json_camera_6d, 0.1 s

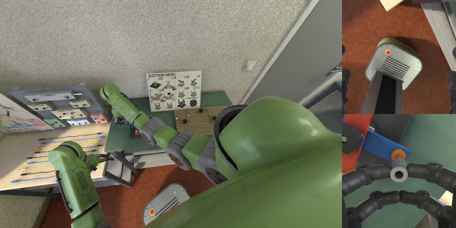R -309 47 780, 0 62 78, -83 44 -35, 12, tips 18 -13 131, 18 15 130, -18 6 130, -18 -5 130. L -387 304 619, 0 62 78, 44 -70 56, 126, tips 18 74 147, 18 -74 147, -18 -74 147, -18 74 147. Base. Head -35 52. Camera 744, 0 -62 -79
{"right": {"position": [-0.309, 0.047, 0.780], "rotation": [0.565, 0.647, -0.512, -0.825, 0.441, -0.353], "gripper": 0.012, "thumb": [0.018, -0.013, 0.131], "index": [0.018, 0.015, 0.130], "middle": [-0.018, 0.006, 0.130], "ring": [-0.018, -0.005, 0.130]}, "left": {"position": [-0.387, 0.304, 0.619], "rotation": [-0.896, -0.349, 0.275, 0.445, -0.703, 0.555], "gripper": 0.126, "thumb": [0.018, 0.074, 0.147], "index": [0.018, -0.074, 0.147], "middle": [-0.018, -0.074, 0.147], "ring": [-0.018, 0.074, 0.147]}, "base": [0.000, 0.000, 0.000], "head": [-0.610, 0.901]}

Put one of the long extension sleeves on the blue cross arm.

{"right": {"position": [-0.310, 0.057, 0.793], "rotation": [0.565, 0.648, -0.511, -0.825, 0.441, -0.353], "gripper": 0.000, "thumb": [0.018, -0.008, 0.128], "index": [0.018, 0.006, 0.126], "middle": [-0.018, -0.003, 0.125], "ring": [-0.018, 0.002, 0.125]}, "left": {"position": [-0.387, 0.304, 0.619], "rotation": [-0.896, -0.350, 0.275, 0.445, -0.702, 0.556], "gripper": 0.126, "thumb": [0.018, 0.074, 0.147], "index": [0.018, -0.074, 0.147], "middle": [-0.018, -0.074, 0.147], "ring": [-0.018, 0.074, 0.147]}, "base": [0.000, 0.000, 0.000], "head": [-0.609, 0.901]}
